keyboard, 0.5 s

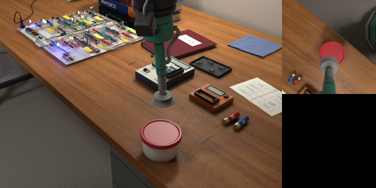R 42 345 489, 10 99 -2, -99 11 12, 40. Camera 470, 0 56 83, 100 0 0

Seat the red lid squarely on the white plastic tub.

> a1 r1
